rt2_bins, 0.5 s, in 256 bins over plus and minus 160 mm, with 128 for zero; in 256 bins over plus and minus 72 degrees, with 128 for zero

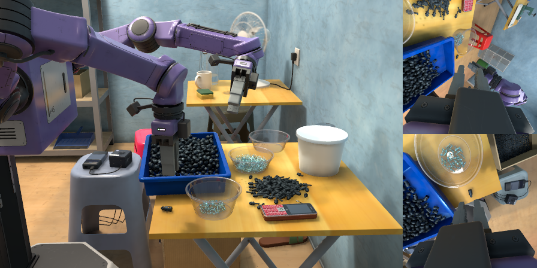R 444 -232 734, 0 0 -100, -25 -97 0, 18. L 603 -54 831, -27 -77 -57, 0 -60 80, 24. Camera 504 -1078 1104, 1 95 -32, 100 -2 -1

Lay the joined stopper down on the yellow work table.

0 128 128 128 128 128 128 206 128 128 128 128 128 128 190
